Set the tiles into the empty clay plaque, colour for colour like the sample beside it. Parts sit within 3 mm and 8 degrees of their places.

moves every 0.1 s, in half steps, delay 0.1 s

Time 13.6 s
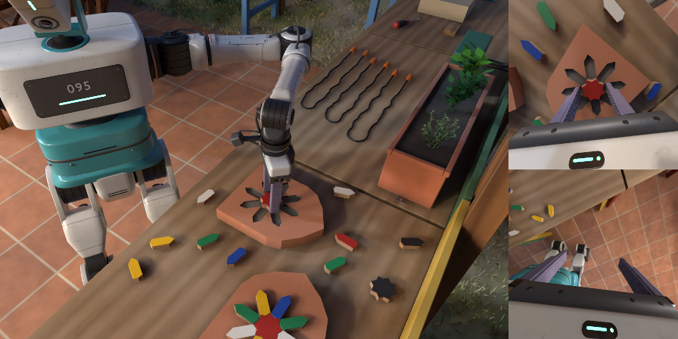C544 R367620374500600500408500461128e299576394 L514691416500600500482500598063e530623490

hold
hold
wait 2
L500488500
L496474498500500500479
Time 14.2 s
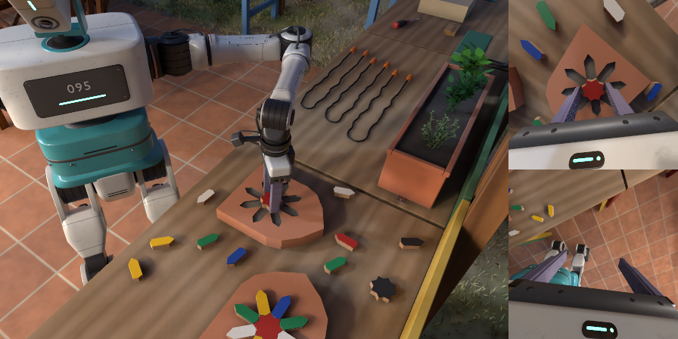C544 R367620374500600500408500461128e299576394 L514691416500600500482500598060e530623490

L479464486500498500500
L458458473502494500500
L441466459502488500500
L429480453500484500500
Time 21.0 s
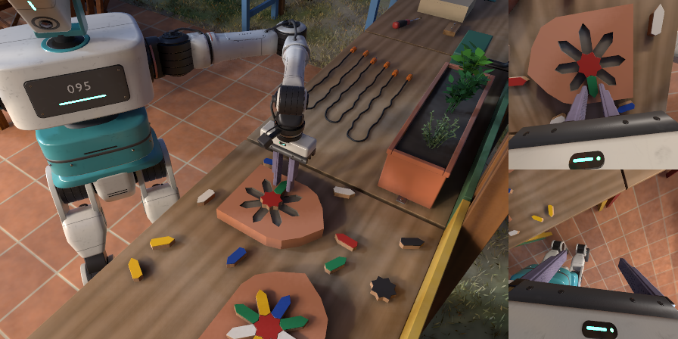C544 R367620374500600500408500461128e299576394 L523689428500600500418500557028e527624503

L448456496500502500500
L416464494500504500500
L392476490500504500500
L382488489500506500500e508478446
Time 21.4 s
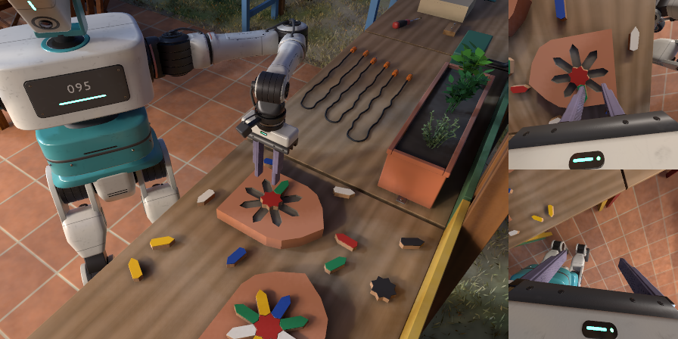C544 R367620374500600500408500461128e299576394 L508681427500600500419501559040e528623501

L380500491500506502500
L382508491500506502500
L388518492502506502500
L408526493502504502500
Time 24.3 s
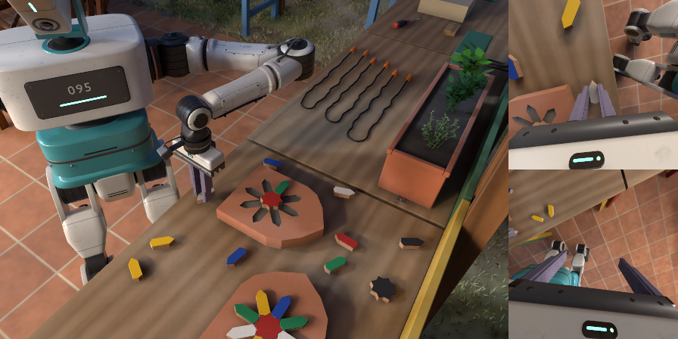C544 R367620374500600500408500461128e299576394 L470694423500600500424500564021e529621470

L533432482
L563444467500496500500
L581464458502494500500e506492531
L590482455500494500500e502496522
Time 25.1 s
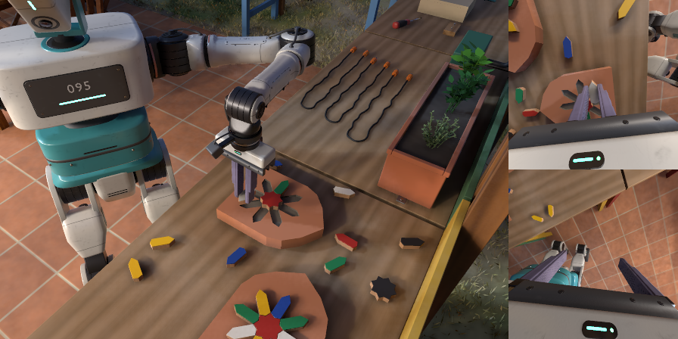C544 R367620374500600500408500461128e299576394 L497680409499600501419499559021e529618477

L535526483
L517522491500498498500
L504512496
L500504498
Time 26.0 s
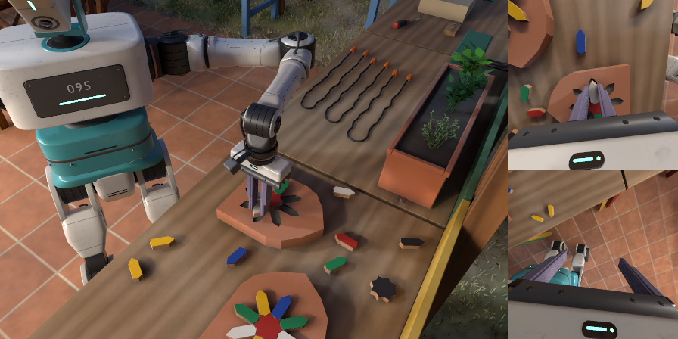C544 R367620374500600500408500461128e299576394 L506686404500600500418500557021e530620476

L500510498
L500512500
L500514500
L500514500
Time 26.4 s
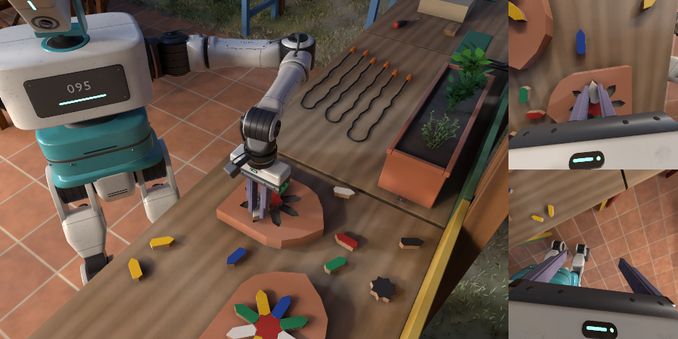C544 R367620374500600500408500461128e299576394 L506688404500600500418500557021e529620475

L500512500
L500510500
L500508500500500500510
L500504500500500500507
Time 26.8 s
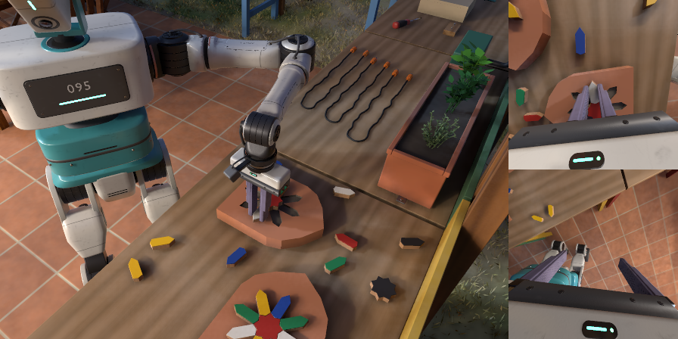C544 R367620374500600500408500461128e299576394 L506691404500600500418500557021e530621475

hold
hold
hold
hold
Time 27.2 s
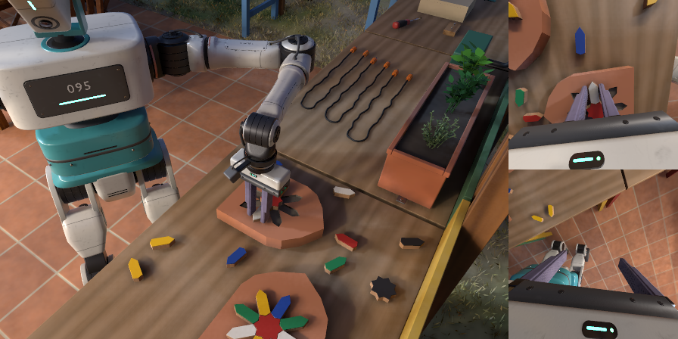C544 R367620374500600500408500461128e299576394 L506691404500600500418500557028e530621475

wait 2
L500488500
L498476498500500500512
L489466481500502500500
L477462460500504500500
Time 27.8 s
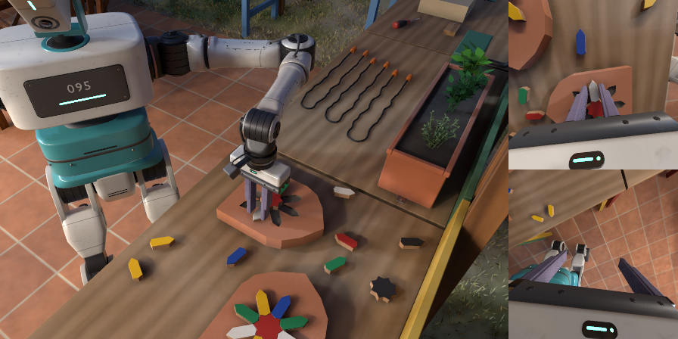C544 R367620374500600500408500461128e299576394 L506688404500600500418500557028e529621475

L470470446500508500500e488478443
L467486439500510500500
L465498437500510500500
L465506437498510500500
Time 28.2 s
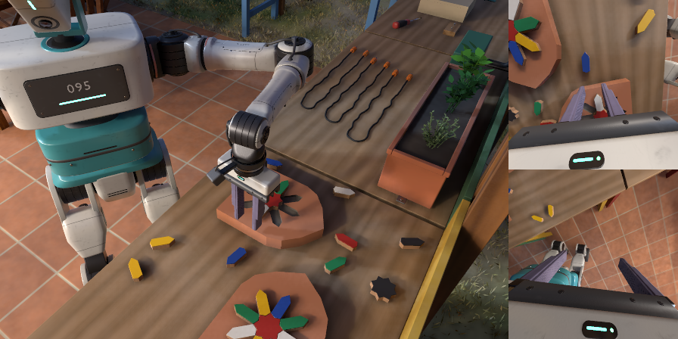C544 R367620374500600500408500461128e299576394 L498682391500600501422499562040e527617462

L469516439498510500500
L472526448498510500500
L482528469500508500500
L491522485
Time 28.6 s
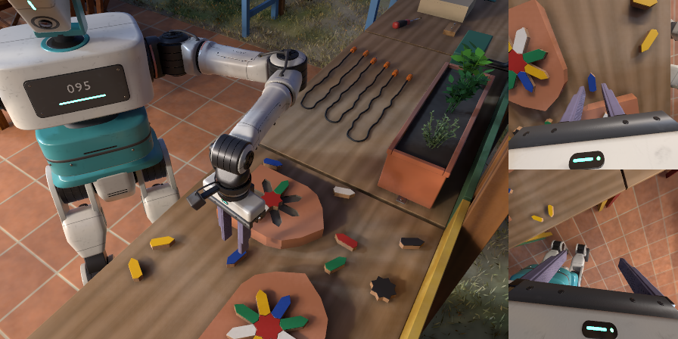C544 R367620374500600500408500461128e299576394 L492686380500600500426500567040e522618449

hold
L500502500498500500500
hold
hold
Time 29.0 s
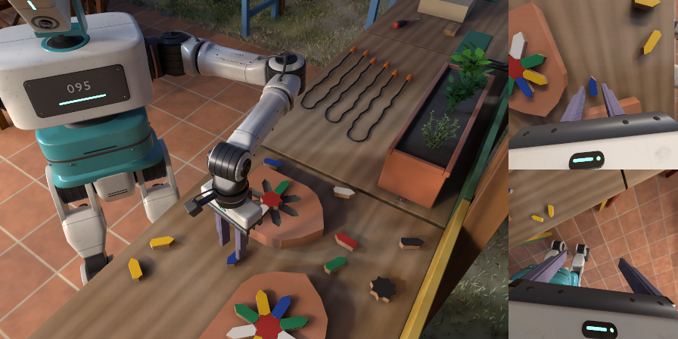C544 R367620374500600500408500461128e299576394 L491689378500600500427500569040e521619447

L500514496
L500530494
L500536496
L500534500
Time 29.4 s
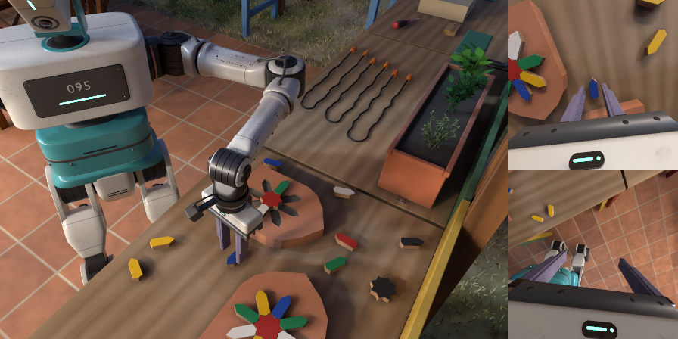C544 R367620374500600500408500461128e299576394 L491692377500600500427500569040e521620446

L500526500
L500520500500500500474
L500512500
hold
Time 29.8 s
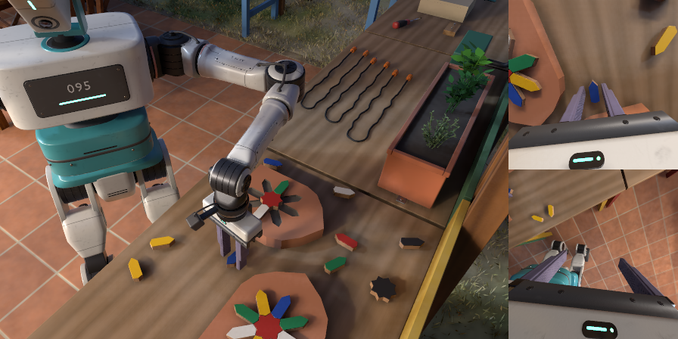C544 R367620374500600500408500461128e299576394 L491698377500600500427500569039e521623446

hold
L500500500
hold
hold
L500500500500500500490
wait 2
L500490500
L500474500500502500500
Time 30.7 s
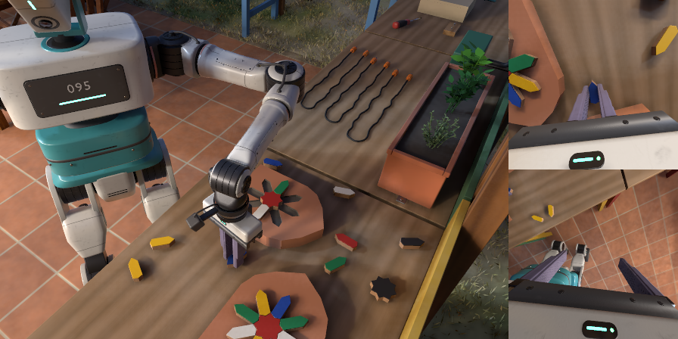C544 R367620374500600500408500461128e299576394 L491698377500600500427500569021e521623446

L500448502500506500500
L503430508500514500500e503462512
L509432535500524500500e514468533
L513446563500530500500e524484556
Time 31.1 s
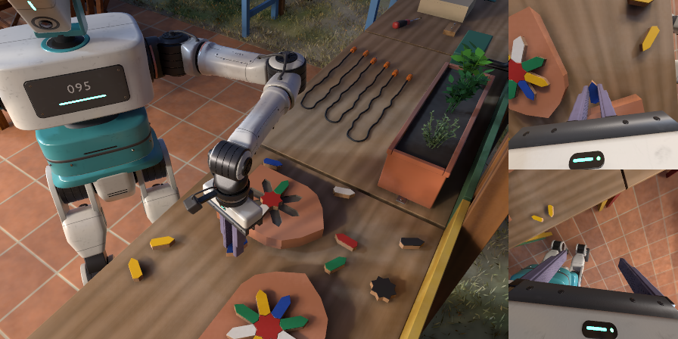C544 R367620374500600500408500461128e299576394 L492686379500600499433500574021e521618447

L518466582502534500500e528490574
L521482592502536500500
L521496594502536500500
L521506592502536500500
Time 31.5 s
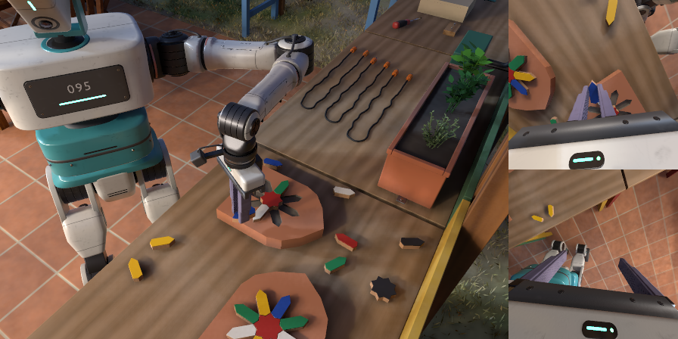C544 R367620374500600500408500461128e299576394 L496680397500600499455501589021e527616463

L518516580502534500500
L515524561502530500500
L509526537502522500500
L503522518502514500500
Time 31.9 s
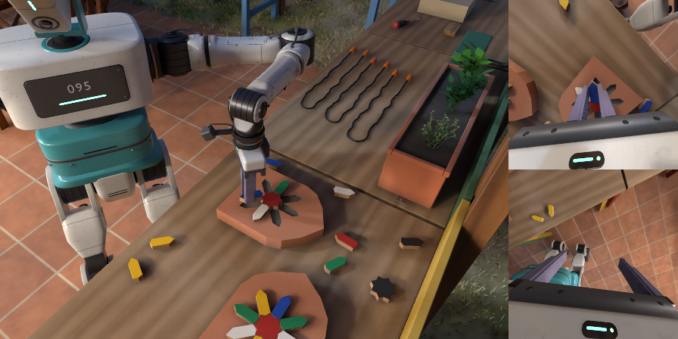C544 R367620374500600500408500461128e299576394 L500683413500600499478501598021e530620481

L502512506
hold
L500500500
hold
hold
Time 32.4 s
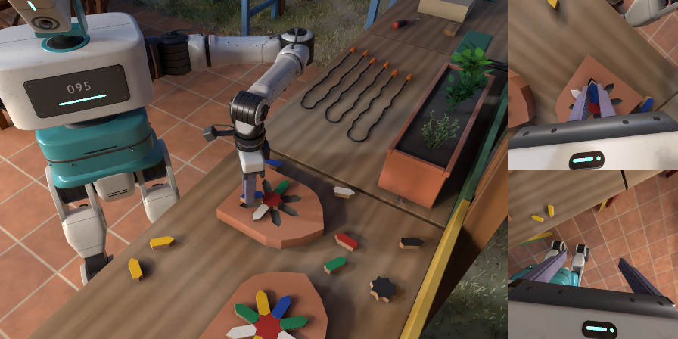C544 R367620374500600500408500461128e299576394 L500686414500600500482500598021e530621483

L498502498
L498504496
L498506496
L498508498
L500512500
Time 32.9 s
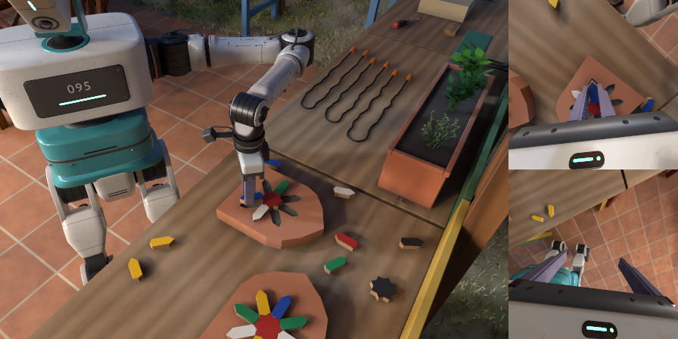C544 R367620374500600500408500461128e299576394 L499686414500600500482500598021e530621482

L500514500
L500514500
L500514500
L500510500
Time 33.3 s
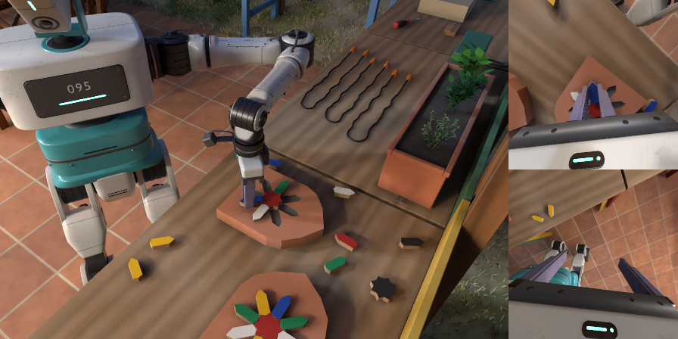C544 R367620374500600500408500461128e299576394 L499689414500600500482500598021e530622482

L500506500500500500510
L500502500500500500507
L500502500
hold
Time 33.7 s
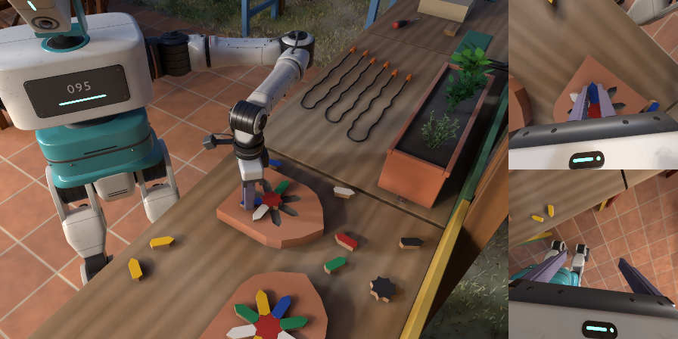C544 R367620374500600500408500461128e299576394 L499691414500600500482500598030e530622482

L500500500
hold
hold
hold
hold
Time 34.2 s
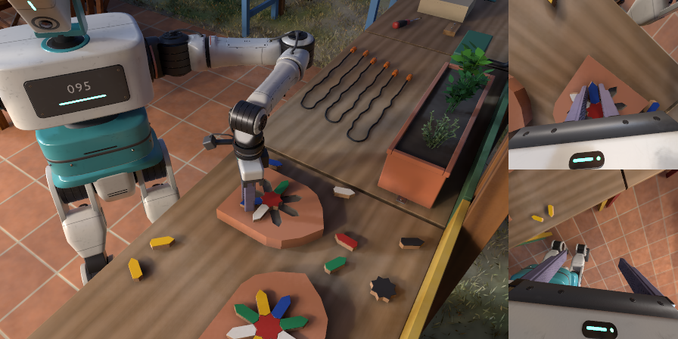C544 R367620374500600500408500461128e299576394 L499691414500600500482500598028e530622482

L500488500
L496476498500500500512
L477464490
L452458478
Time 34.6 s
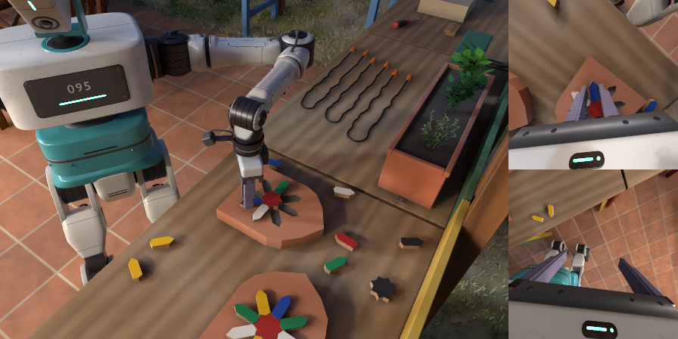C544 R367620374500600500408500461128e299576394 L498688413500600500482500598028e530622482

L421464462500498500500e492472425
L397476450e482470398
L388488445500498500500e471478385
L388498445e459482385
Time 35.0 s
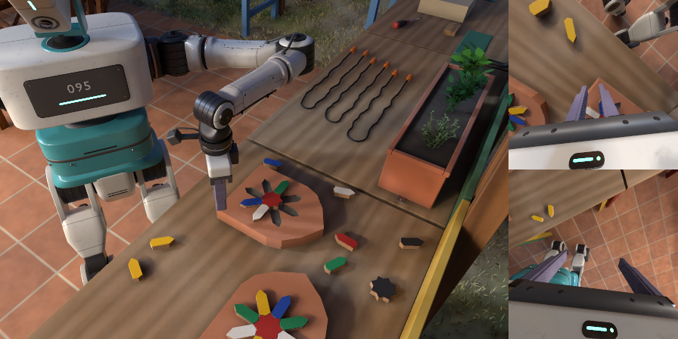C544 R367620374500600500408500461128e299576394 L480681404500600500481500598028e528616466

L392510448500498502500
L399518452
L419526462498498502500
L440530471
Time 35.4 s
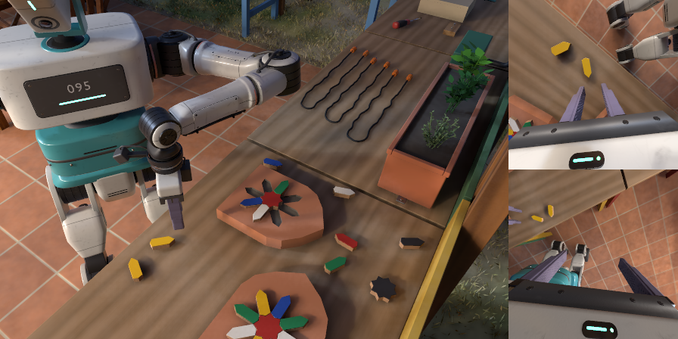C544 R367620374500600500408500461128e299576394 L457683393500600501480499598040e517614441

L467528483498498500500
L486520493
L496510498
L500504500500500502500
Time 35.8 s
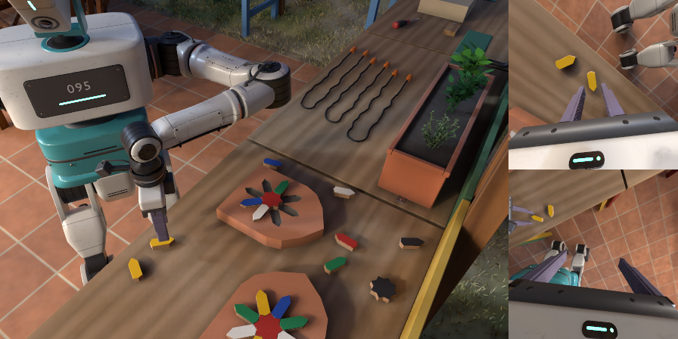C544 R367620374500600500408500461128e299576394 L450688390501600500479500598040e511616433

hold
hold
L500514498
L498530496
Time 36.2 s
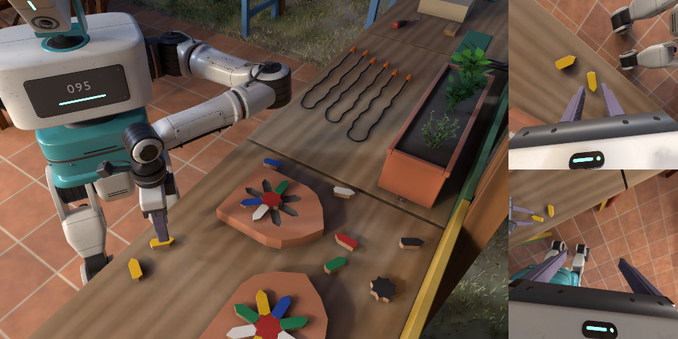C544 R367620374500600500408500461128e299576394 L450689390500600500478500598040e512617433

L500536496
L500534498
L500526500
L500518500500500500474
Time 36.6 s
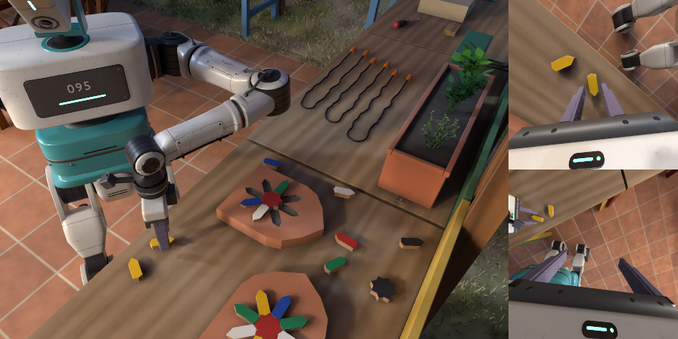C544 R367620374500600500408500461128e299576394 L450696389500600500479500598040e511620432

L500512500
L500506500
hold
hold
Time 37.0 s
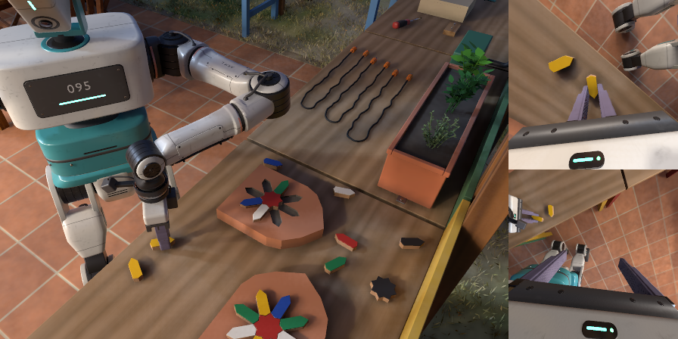C544 R367620374500600500408500461128e299576394 L450699389500600500479500598021e511622432

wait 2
L500488500500500500490
L500472500e500478502
L502450502
L510432505
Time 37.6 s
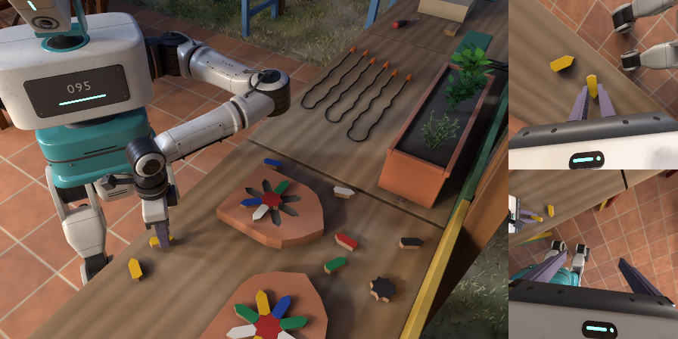C544 R367620374500600500408500461128e299576394 L450696389500600500478500598021e511620432

L543428515
L578438530
L599456538502502500500
L607472540
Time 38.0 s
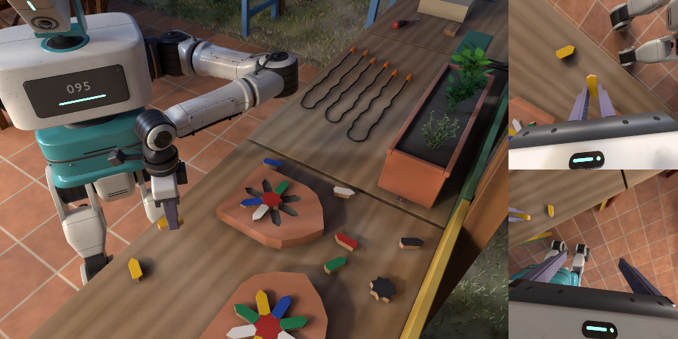C544 R367620374500600500408500461128e299576394 L459681393500600499479501598021e517614442

L609482542
L613488543500502498500e534504601
L613494543
L611500543
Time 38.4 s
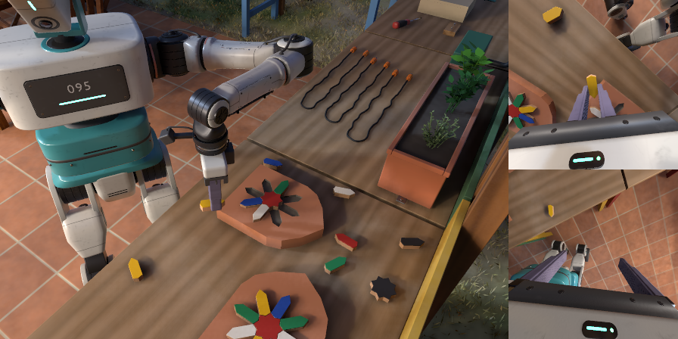C544 R367620374500600500408500461128e299576394 L484676402499600500480500598021e527615464

L611504541
L611508541502502498500
L609516542
L601522540
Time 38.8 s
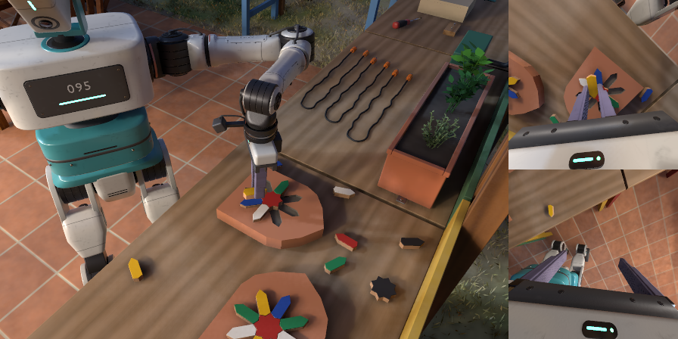C544 R367620374500600500408500461128e299576394 L505677410499600500481500598021e530619483

L582528532500502498500
L560530523
L535526511
L516522505
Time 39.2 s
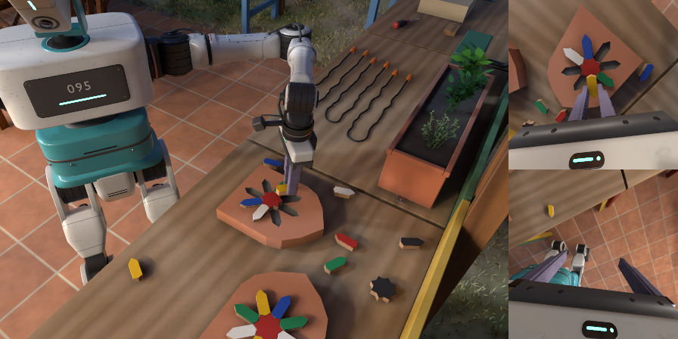C544 R367620374500600500408500461128e299576394 L527683419500600500482500598021e529622494

hold
L500504500
hold
hold
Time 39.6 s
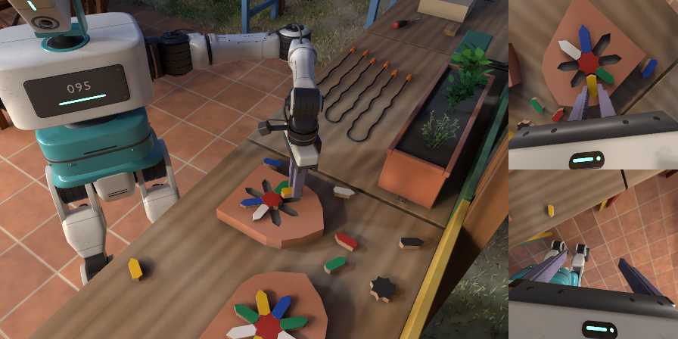C544 R367620374500600500408500461128e299576394 L529686420500600500482500598021e529623494

L498500498
L498502496
L498506498
L498510500
L500512500
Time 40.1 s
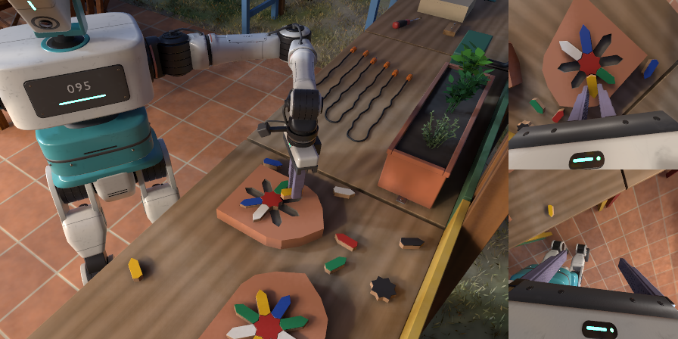C544 R367620374500600500408500461128e299576394 L529686419500600500482500598021e529623494

L500514500
L500514500
L500514500
L500510500
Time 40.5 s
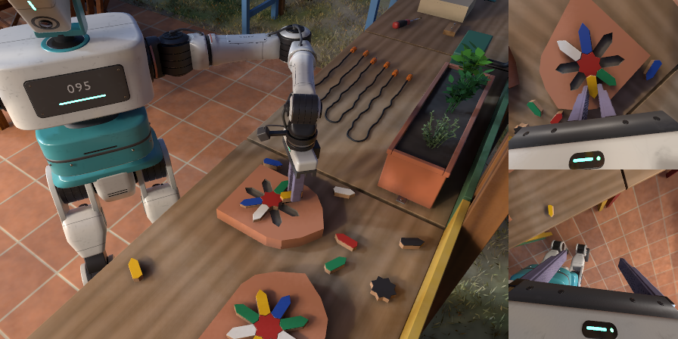C544 R367620374500600500408500461128e299576394 L529690419500600500482500598021e529624494

L500506500500500500510
L500502500500500500507
hold
hold
